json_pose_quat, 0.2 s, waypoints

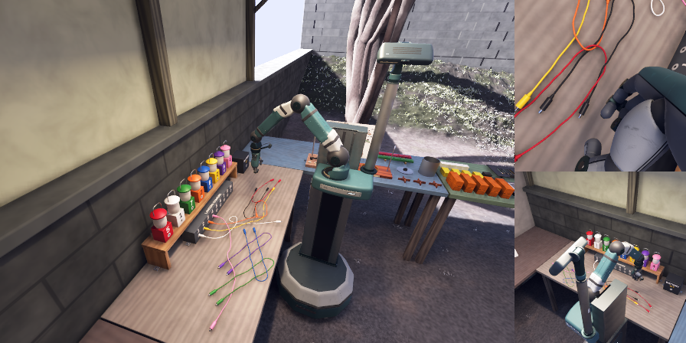R -43 -484 939, -60 4 -80, 79 -8 -60, 18, tips 17 24 106, 17 70 108, 7 44 74. Base. Camera 1293 42 1752, -80 -32 -51, -38 92 2
{"arm": {"position": [-0.043, -0.484, 0.939], "rotation": [0.229, -0.703, -0.637, 0.220], "gripper": 0.018, "thumb": [0.017, 0.024, 0.106], "index": [0.017, 0.070, 0.108], "middle": [0.007, 0.044, 0.074]}, "base": [0.000, 0.000, 0.000]}

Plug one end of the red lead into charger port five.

{"arm": {"position": [-0.042, -0.484, 0.939], "thumb": [0.017, 0.023, 0.107]}, "base": [-0.044, 0.000, 0.000]}
